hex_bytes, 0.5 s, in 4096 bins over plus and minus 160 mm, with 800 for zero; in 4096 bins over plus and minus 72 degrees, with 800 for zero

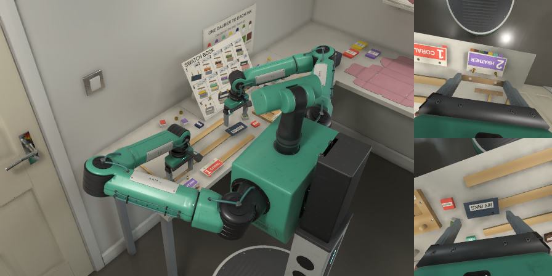R 131 1185 1419, 0 100 -1, -76 0 -65, 106. L -108 1183 1070, 0 100 0, -69 0 -72, 99. Base. Camera 2055, 0 68 74, 100 0 0

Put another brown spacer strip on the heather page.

7FD80080480080080008483E81180F8047FC8071F2800800800
